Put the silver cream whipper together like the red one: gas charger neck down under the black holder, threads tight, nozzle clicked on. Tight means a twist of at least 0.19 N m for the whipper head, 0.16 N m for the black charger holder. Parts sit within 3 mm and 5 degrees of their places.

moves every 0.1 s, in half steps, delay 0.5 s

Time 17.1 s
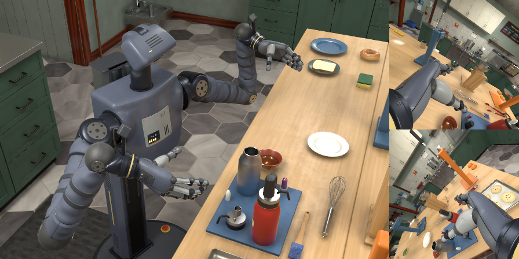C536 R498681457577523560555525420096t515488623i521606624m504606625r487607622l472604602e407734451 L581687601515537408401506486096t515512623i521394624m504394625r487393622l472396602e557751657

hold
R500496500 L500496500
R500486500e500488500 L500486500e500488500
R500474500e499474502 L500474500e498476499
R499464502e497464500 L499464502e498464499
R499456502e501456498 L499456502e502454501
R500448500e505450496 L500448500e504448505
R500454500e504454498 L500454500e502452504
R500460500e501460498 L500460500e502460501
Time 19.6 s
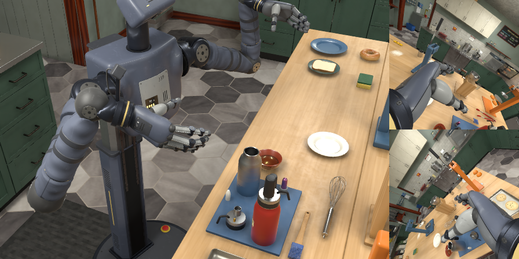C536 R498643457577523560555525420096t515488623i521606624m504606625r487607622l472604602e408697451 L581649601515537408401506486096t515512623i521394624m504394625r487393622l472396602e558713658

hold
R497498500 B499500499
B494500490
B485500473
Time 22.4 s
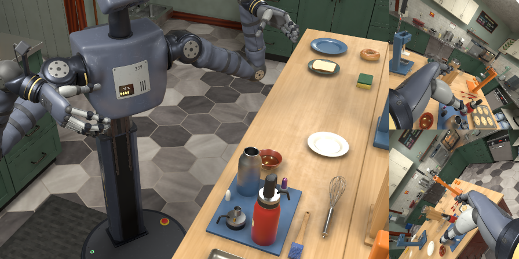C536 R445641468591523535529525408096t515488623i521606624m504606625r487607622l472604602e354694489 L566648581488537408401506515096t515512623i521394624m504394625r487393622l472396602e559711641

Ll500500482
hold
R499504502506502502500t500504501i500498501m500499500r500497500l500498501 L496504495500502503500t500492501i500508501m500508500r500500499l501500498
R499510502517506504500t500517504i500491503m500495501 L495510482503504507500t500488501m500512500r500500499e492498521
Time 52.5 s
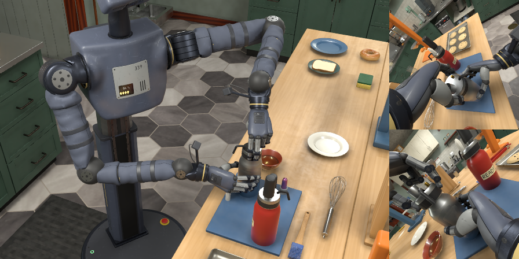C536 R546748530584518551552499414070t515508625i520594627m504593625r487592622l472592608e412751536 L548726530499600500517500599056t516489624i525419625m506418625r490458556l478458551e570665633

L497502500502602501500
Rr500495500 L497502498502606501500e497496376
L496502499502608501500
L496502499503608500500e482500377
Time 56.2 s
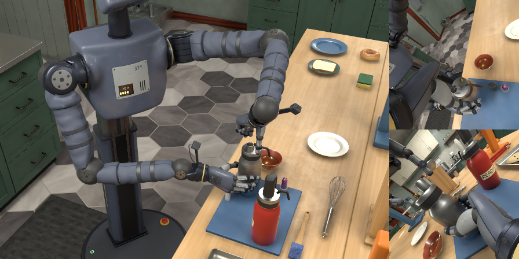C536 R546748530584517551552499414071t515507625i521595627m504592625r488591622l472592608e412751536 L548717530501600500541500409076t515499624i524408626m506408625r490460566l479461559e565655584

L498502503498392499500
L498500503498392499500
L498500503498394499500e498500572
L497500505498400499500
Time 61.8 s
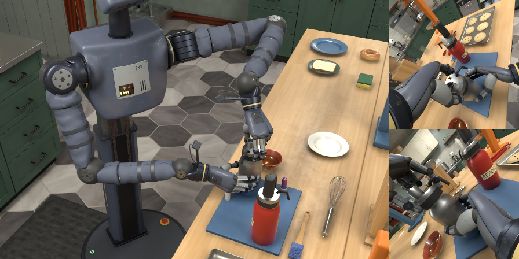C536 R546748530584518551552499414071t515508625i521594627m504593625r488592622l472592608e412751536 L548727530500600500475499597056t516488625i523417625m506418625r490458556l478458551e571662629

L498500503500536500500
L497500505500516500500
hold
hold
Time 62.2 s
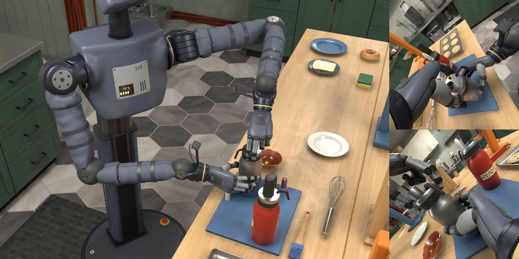C536 R546748530584517551552499414071t515508625i521594627m504593625r488592622l472592608e412751535 L548727530500600500528500596056t516488625i523417625m506418625r490458556l478458551e570665633

L496500502
L496500502500510500500
L498500503500528500500t501463491m500519496r500499500
L498500503500540500500
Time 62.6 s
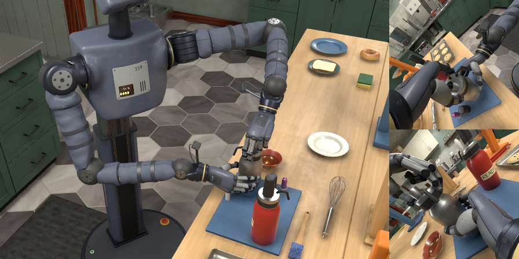C536 R546748530584518551552499414071t515508625i521594627m504593625r488592622l472592608e412751536 L548726530500600499548501588056t516488625i523417625m506418625r490458556l478458551e571666631

L496502502500542500500
L497502500500542500500
L499500502500542500500
L498500503500544500500
L498502503500544500500
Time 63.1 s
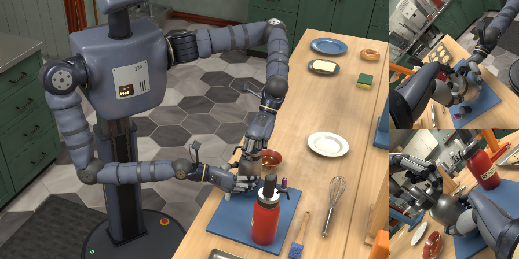C536 R546748530584518551552499414071t515508625i521594627m504593625r488592622l472592608e412751536 L548726530499600500560501580056t516488625i523417625m506418625r490457556l478458551e571666628

L498500503500534500500
L498500503500520500500
L498502503500512500500t499463490
R498500503500500500500 L497500505500496500500
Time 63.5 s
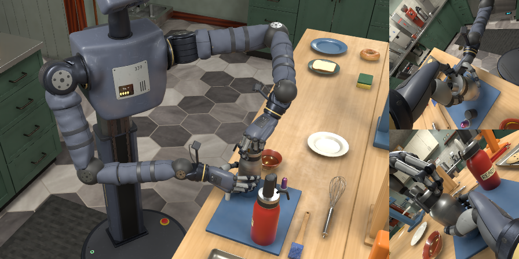C536 R546748530584518551551499414071t515508625i521594627m504593625r488592622l472592608e412751536 L548727530499600500582501557056t516488625i523417625m506418625r490457556l478458551e572667621

hold
R498500503 L498500503
hold
hold
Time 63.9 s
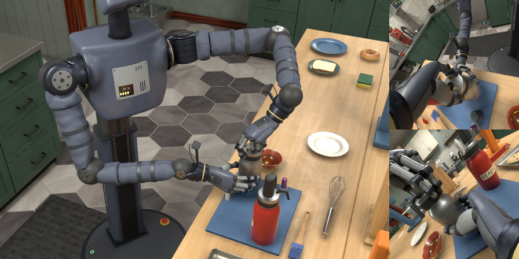C536 R546748530585518550551499414071t515508625i521594627m504593625r488592622l472592608e412751536 L548727530499600500592501539056t517488625i523417625m505418625r490457556l478458551e572667617

L498500503500512500500t499464491
L498500503500522500500
L496500502500526500500
L498500503501524498500
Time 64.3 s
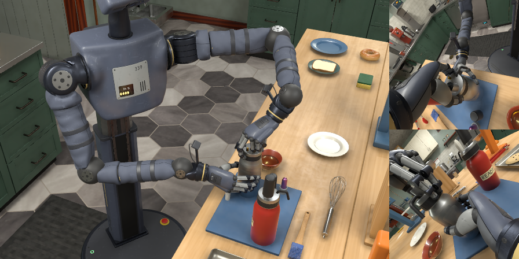C536 R546748530585518550551499414071t515508625i521594627m504593625r488592622l472592608e412751537 L548727530499600500591501541056t516488624i523417625m505418626r490457556l478458551e572667617

L497500505501520498500
L497500505500514500500
L497500505500510500500
L498500503500510500500
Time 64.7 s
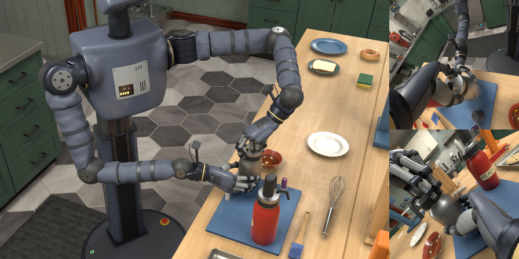C536 R546748529585518549550499414071t515508625i521594627m504593625r488592622l472592608e412751537 L548727530498600500595502532056t516488624i523417625m505418626r490457556l478458551e573667614

L498500503500512500500
L497500505501512498500
R497500500500500500500 L496500502500500500500t495464490i500519497
hold
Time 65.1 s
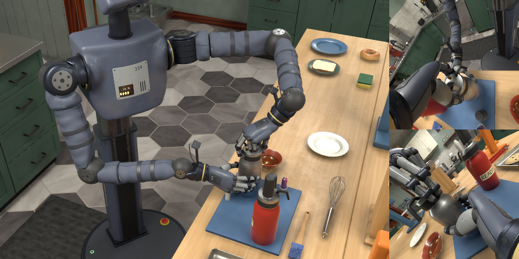C536 R546748529585518549550499413071t515507625i521594627m504593625r488592622l472592608e412751537 L548727530499600500598501521056t516488624i523417625m505418626r490457556l478458551e572668612

hold
hold
hold
Lt496467493i500517498m501516496
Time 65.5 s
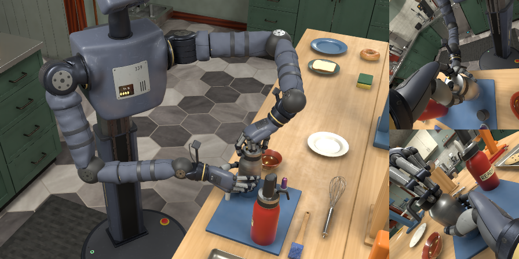C536 R546748529585518549550499413071t515507625i521594627m504592625r488592622l472592608e412752538 L548726529499600500599501514056t518488624i522417625m505419626r490457556l478458551e572668610

Lt497485499i500508500m501508499
Lt500501500i500499500m500499500
Lt500501500i500498500m500498500
Lt500502500i500497500m500497500
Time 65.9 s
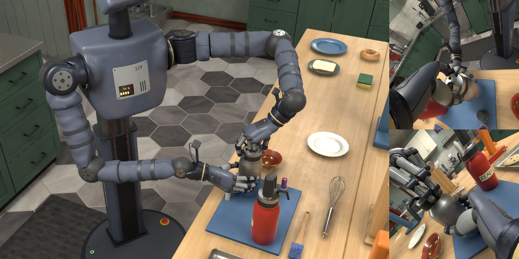C536 R546748529586518548549499413071t515507625i521594627m504592625r488592622l472592608e413752539 L548727529498600499599502517056t517488624i523417625m505419626r490457556l478458551e572668610

Lt500503500i500497500m500497500
R497500505 Lt499507500i500494500m501494500r500501502l500501501
Lt499505500i501496500r500500504l501502505
Li501498500m502495499r500501504l500501504
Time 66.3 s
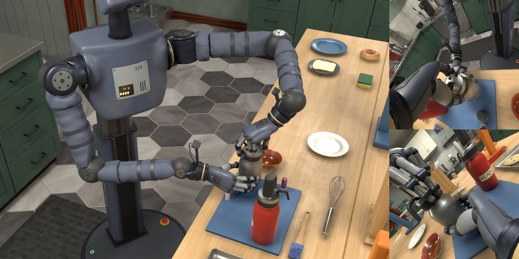C536 R546748529586518548549499413071t515507625i521594627m504592625r488592622l472592608e413752539 L548726529498600499599502517059t517490624i522416625m504417626r490457556l478458551e572668610

L498492503t499503500i501498500m501496500r500503505l500501503
L498480503m501498500r500503504l501502503
L502462501500496500500m500499500r500501504l501502503
L508444496498494499500t499498500i500501500m500501500r500500504l501500504
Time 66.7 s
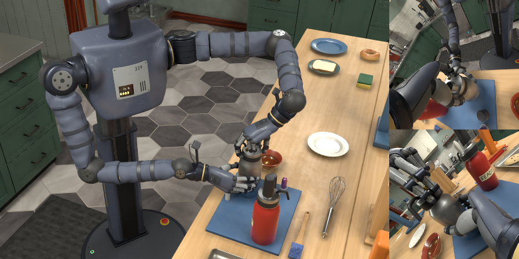C536 R546748529586518549550499413071t515508625i520594627m504593625r487592622l472592608e412752538 L548726529498600500599502516066t517494624i523412626m504413626r490457556l478458551e572668610

L534446487496478495500t499489500i500510500m500510500
L561458477492458490500t500488500i500511500m500512500e497480500
L572486485484442484500t500489500i500511500m500512500
L566514500477432477500t500490500i500510500
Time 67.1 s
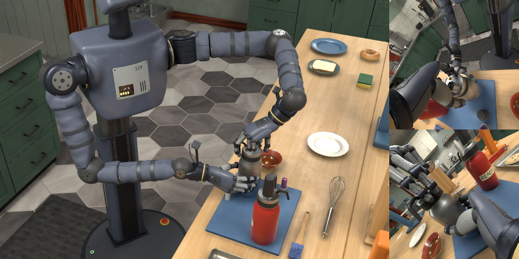C536 R546748529585518549550499413071t515508625i520594627m504593625r487592622l472592608e412752538 L548723530498600500599502516076t516499624i524408626m506408626r490460563l479461556e572667611

L552548517474432472500t500495499i500503499m500503499r500500499
L535574527471438472500t500502500i500501500m500501500r499500500
L522596528473452476500t500501500i500501500m500501500
Rt501534494r500493501 L514608525475466480500t501487498i499509499m500507498r500500499l500500499
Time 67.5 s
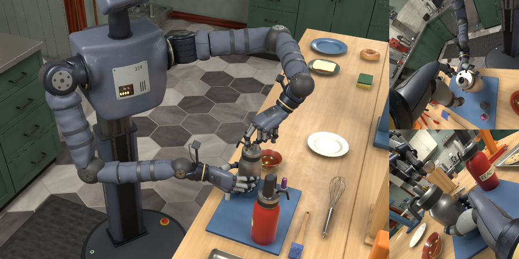C536 R546748529585518549550499413071t515508625i520594627m504593625r487592622l472592608e412752538 L556714526502600497594499533060t515491625i524416626m506415626r490460566l479461559e572664613

L508606516482478487500t500496500i500503500m500504500r501500500l500501500
L505596506489488492500t501489498i500505499m500506499r500500499l500500499e506512477
L502572501t499504501i501497501m500499501r500500501l500500501e513506465
L498544499e510504468
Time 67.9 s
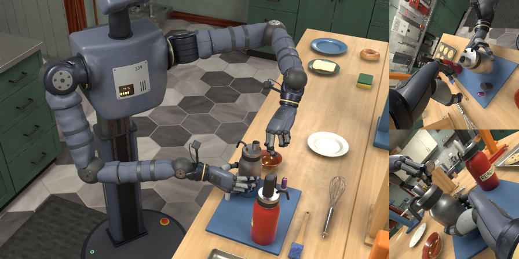C536 R546748529585518549550499413071t515508625i520594627m504593625r487592622l472592608e412751537 L571725528528594484562495578047t515484624i524423625m506422625r490460566l479461559e570670636

L494520498e507502473
L493506500i500499500
L493502500t500501500
hold
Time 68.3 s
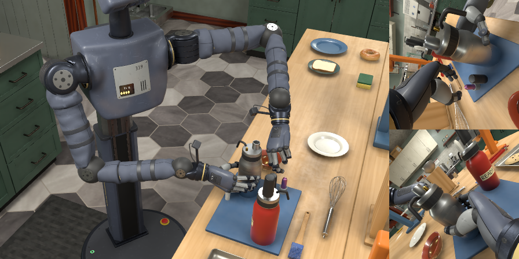C536 R546748530585518549550499413070t515508625i520594627m504593625r487592622l472592608e412751537 L575746530539589478549500587033t516476623i523429625m506428625r490460566l479461559e570674637

hold
Rt501533495r501494500 L493504500500494500500
L494508498500488500500t500498500i500502500m500501500
L493518495500480500500t500495500i500506500m500505500
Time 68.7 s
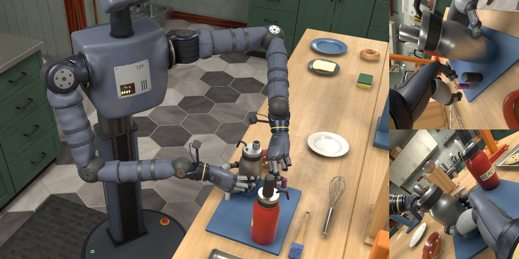C536 R546748530585518549550499413070t515508625i520594627m504593625r487592622l472592608e412751537 L575750530539589478550500587039t515480624i524426626m506426625r490460567l479461560e570674635

L495526494502474501500
L496528495502480501500t500495500i500506500m500505500
L498528496500490500500t500496500i500506500m500505500
L500524497498496499500t500496500i500506500m500505500
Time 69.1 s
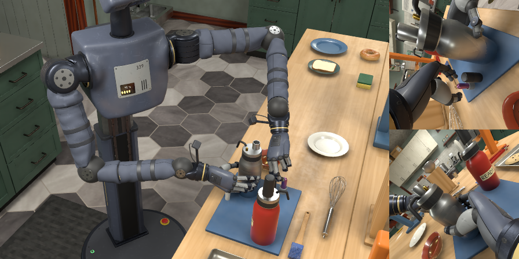C536 R546748529585518549550499413071t515508625i520594627m504593625r487592622l472592608e412751536 L575751530540589479547500588040t515481624i524426626m506426625r490460567l479461560e570675635

L500516503t500496500i500506500m500505500
L499508504t500496500i500506500m500505500
Lt500496500i500506500m500505500
Lt500496500i500506500m500505500
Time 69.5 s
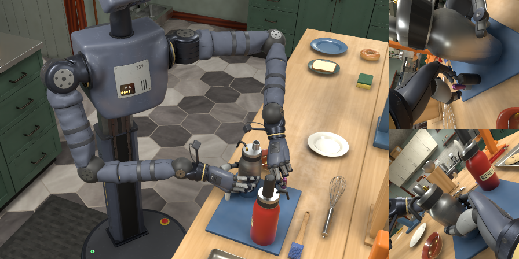C536 R546748529585518549550499413071t515508625i520594627m504593625r487592622l472592608e412751537 L576757528542590486533499595027t515474624i524434626m506432625r490460567l479461560e571678630

Lt500495500i500506500m500505500
Lt500500499i500507500m501500500
Lt500495499i499503499m500502499r500500499
Lt501490497i498504498m500504498r500500498l500500498
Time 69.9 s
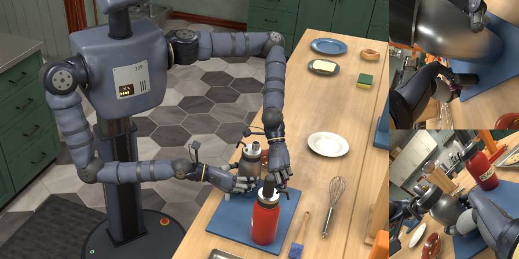C536 R546748529585518549550499413071t515508625i520594627m504593625r487592622l472592608e412751537 L576759528542590486532500595016t515470624i524441626m506438625r490460567l479461560e571678630

Lt501487496i498504496m499506497r500500497l501500497
Lt501490497i500498500m500505498l501500498
Lt500496499i500501499m500502499r500500499l501500500
Lt500502500i500501500m500499500r500500502l500500502
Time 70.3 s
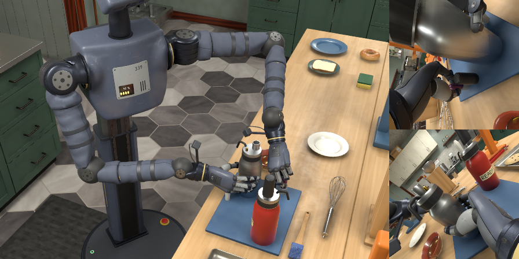C536 R546748529585518549550499413071t515508625i520594627m504593625r487592622l472592608e412751538 L576759528542590486532500595012t515470624i525445627m507440626r490460566l479461560e571678631

Lt499504501i500500501m500498500
Lt500504501i499498501m500497500
Lt500505500i500497500m500496500
Lt500509500i500488499m500491500
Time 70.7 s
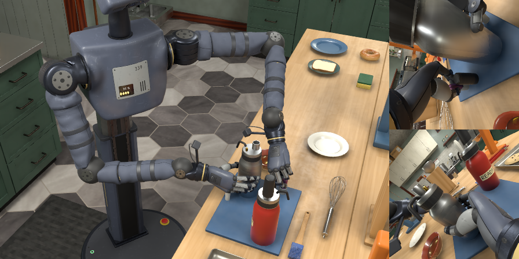C536 R546748529585518549550499413071t515508625i520594627m504593625r487592622l472592608e412751538 L576759528542590486532500595010t516467624i524444626m507440626r490460564l479461558e571678631

Lt500512500i498481497m500488500
Lt500507500i499483499m500491500
Lt500502500
Li501498501
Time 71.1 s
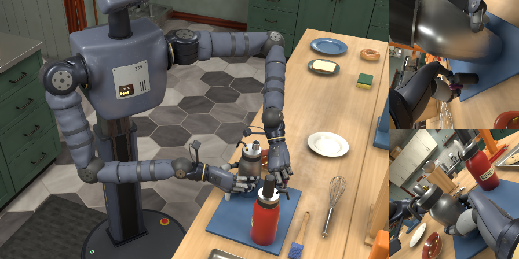C536 R546748529585518549550499413071t515508625i520594627m504593625r487592622l472592608e412751538 L576759528542590486532500595016t515471625i524443627m506437626r490460566l479461559e571678631

Li501501500
hold
L492488504
L488472504
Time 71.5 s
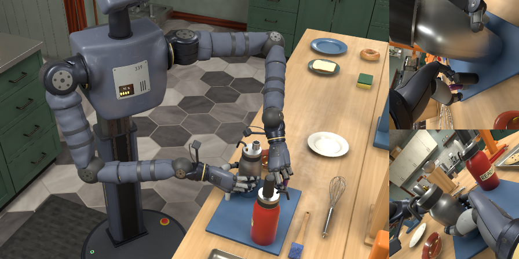C536 R546748529585518549550499413071t515508625i520594627m504593625r487592622l472592608e412751538 L576759528542590486532500595041t515481625i523425626m506426626r490460566l479461559e571678631

L489476505
L493490503
hold
hold
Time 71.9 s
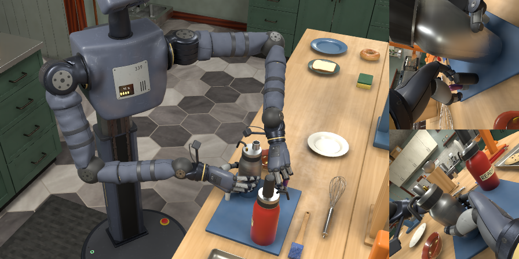C536 R546748529585518549550499413071t515508625i520594627m504593625r487592622l472592608e412751538 L576759528542590486532500595040t515481625i524426626m506426626r490460566l479461559e571678631

hold
hold
hold
Rt502533495i501491502m500484499r500494500
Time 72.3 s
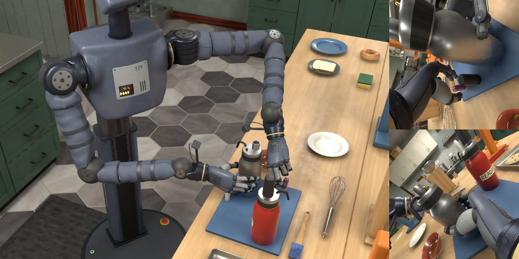C536 R546748529585518549550499413071t515508625i520594627m504593625r487592622l472592608e412751538 L575755529542590486532500595040t515481625i524426626m506426626r490460566l479461559e571677633

hold
hold
L496502502499500502500
L499502502499500504500
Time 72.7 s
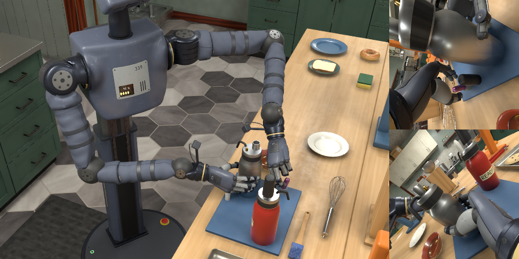C536 R546748529585518549550499413071t515508625i520594627m504593625r487592622l472592608e412751538 L575755529542590486532500595040t515481625i524426626m506426626r490460566l479461559e571677633

L502506504499500509500
L503508502496500512500t500497500i500502500m500502500
L505512503496500517500t500494500i500506500m500506500
L505514503495500521500
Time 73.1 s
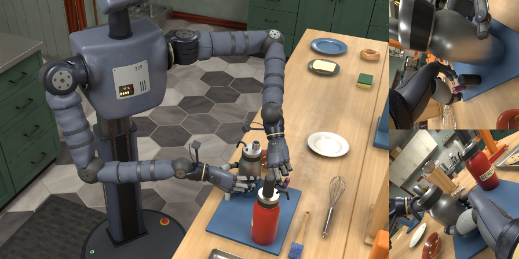C536 R546748529585518549550499413072t515508625i521596627m504592625r487592622l472592608e412751538 L575755528542590485532500595040t515481625i524426626m506426626r490460566l479461559e571677633

L505514503495500521500t500494500i500506500m500506500
L506510502493500517500t500495500i500506500m500506500
L502506501494498513500t500495500i500506500m500506500
L499504502497498508500t500495500i500506500m500506500
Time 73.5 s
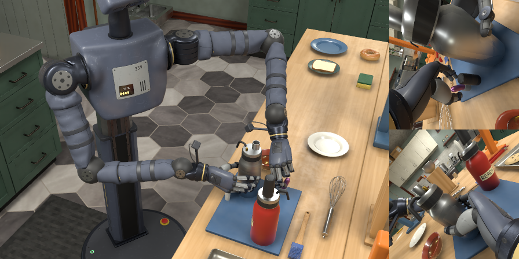C536 R546748529585518549550499413072t515508625i521596627m504592625r487592622l472592608e412751538 L576757529533593484532505595036t515478625i524428626m506428626r490460566l479461559e571677633

Lt500495500i500506500m500506500
Lt500495500i500506500m500506500
L493500503t500499500i500506500m500506500
Lt500495499i500502499m500502499
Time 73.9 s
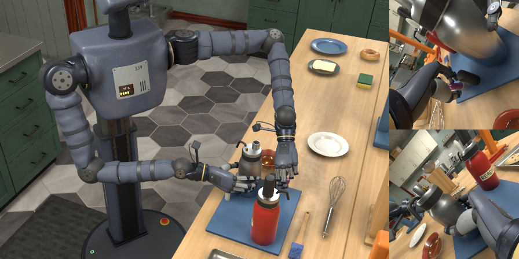C536 R546748529585518549550499413072t515508625i521596627m504592625r487592622l472592608e412751538 L578759528520596480530514594021t515472625i524436626m506436626r490460566l479461559e571676632

Lt500489496i499504498m500504497r500499498l500500498
Lt501483494i498506497m499506496r500500497
Ll501500497
L494500501500500500500r500500497
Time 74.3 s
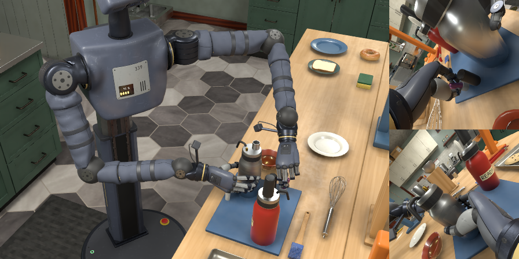C536 R546748529585518549550499413072t515508625i521596627m504592625r487592622l472592608e412751538 L578759528519596479530514594013t515469625i524442626m507441627r490460566l479461559e571677632

Lt501486496m500508497r500500497l501499497
Li499508497r500500497
hold
Lr500500497l500500498
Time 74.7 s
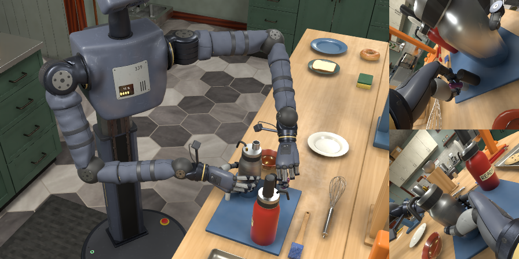C536 R546748529585518549550499413072t515508625i521596627m504592625r487592622l472592608e412751538 L578759529519596479530514594011t515466624i523441626m506440626r490460563l479461557e571677632

hold
L493500503
Li499506498r500499498l500499498
hold
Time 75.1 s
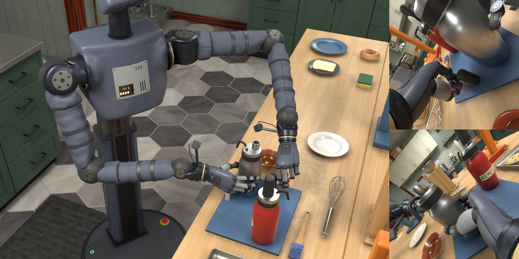C536 R546748529585518549550499413072t515508625i521596627m504592625r487592622l472592608e412751538 L578759528519596479530514594011t515467624i524442625m506441626r490460560l479460554e571677632

Ri499490501r500494500
Lr499498499l500499499
L494496501
L494486501
L494466501
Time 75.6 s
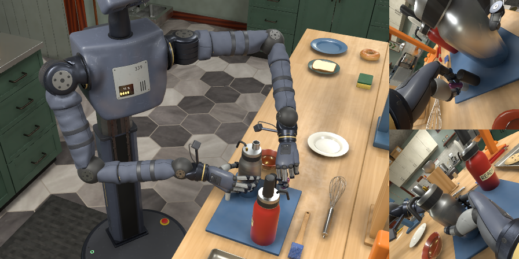C536 R546748529585518549550499413072t515508625i521596627m504592625r487592622l472592608e412751538 L578759529519596479530514594011t515467624i524442625m506441626r491460558l479460552e571677632

L493440500501500498500
L487414498501502496500
L475394494502504490500
L460386494503506485500
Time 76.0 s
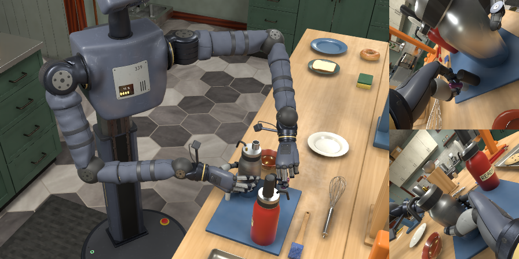C536 R546748529585518549550499413072t515506625i520596627m503591625r487591622l472592608e412751538 L578758529519596480530514594011t515467624i524442625m506441626r490458556l478458551e571677633

L443388497504512481500
L429396504504518481500e502474484
L420402510504520481500
L419412514503520482500
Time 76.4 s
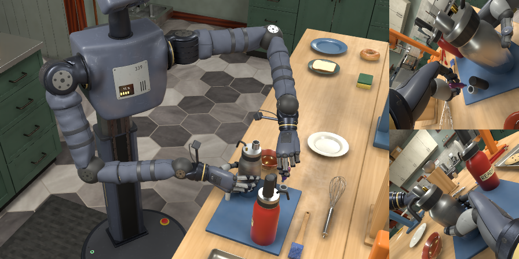C536 R546748529585518549550499413072t515506625i520596627m503591625r487591622l472592608e412751538 L577744528521596480531513594010t515467624i524442625m506441626r490458556l478458551e570675637

L427430517500520486500
L440450516500518490500
L461474514500512493500
L479492509
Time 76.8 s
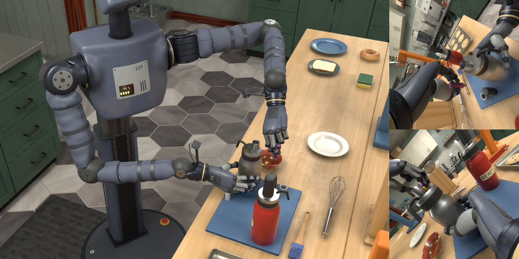C536 R546748529585518549550499413072t515506625i520596627m503591625r487591622l472592608e412751538 L565719528532592479542506590010t515467624i524442625m506441626r490458556l478458551e569671640

hold
L496500502
hold
hold
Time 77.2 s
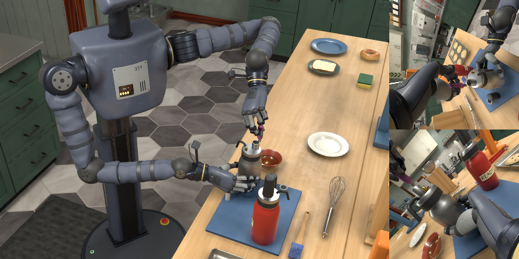C536 R546748529585518549550499413072t515506625i520596627m503591625r487591622l472592608e412751538 L550705531539588474555500583010t515467624i524442625m506441626r490458556l478458551e568668641

L496506502500500503500
L496512502
L496520502500500503500
L496526502500500503500
L496528502t502486495i498506498m499508496r500499500
L496524502
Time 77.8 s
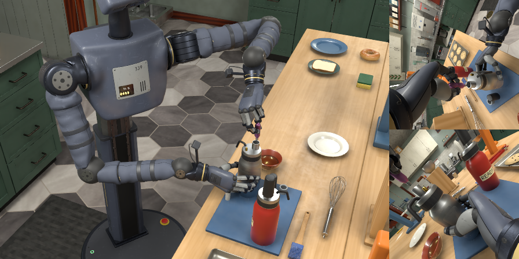C536 R546748529585518549550499413072t515506625i520596627m503591625r487591622l472592608e412752538 L550704531539588474555500583010t515467624i524442625m506441626r490458556l478458551e568668641

L496518502
L498510503t501489497i499505498m500506497
L496506502t500496499i500502499m500502499
Lt500501500i500499500m500499500
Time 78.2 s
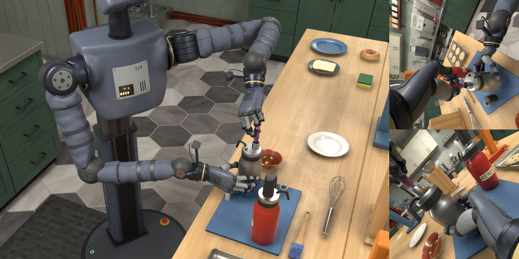C536 R546748529585518549550499413072t515506625i520596627m503591625r487591622l472592608e412752538 L549709531537589475555501583010t515467624i524442625m506441626r490458556l478458551e568669641

Lt500502500i500498500m500498500
Lt500503500i500497500m500497500
Lt500504500i500496500m500496500
Lt500511500i500488500m500488500r500502503l500502504
